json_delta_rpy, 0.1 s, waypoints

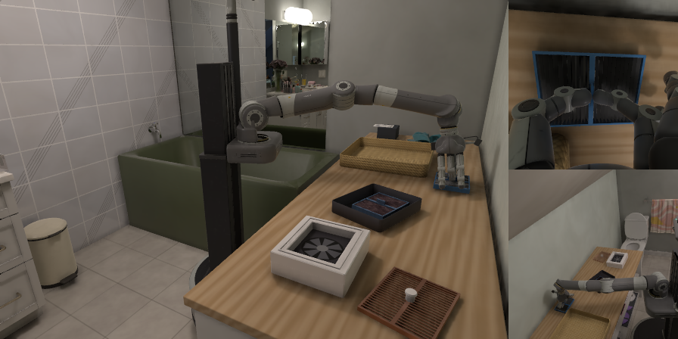R 863 -26 30, 17 -15 -98, -33 -94 8, 0, tips 0 -15 157, 30 109 169, 0 9 160, -30 112 167. Base. Camera 380 -1366 509, -22 92 -33, 97 22 -3

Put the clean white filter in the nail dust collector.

{"arm": {"position": {"x": -7.9, "y": -9.7, "z": 60.2}, "thumb": {"thumb_x": 0.0, "thumb_y": 1.1, "thumb_z": -0.5}, "index": {"index_x": 0.0, "index_y": 0.8, "index_z": -0.8}, "middle": {"middle_x": 0.0, "middle_y": -2.0, "middle_z": -2.0}, "ring": {"ring_x": 0.0, "ring_y": 3.2, "ring_z": -2.2}}}
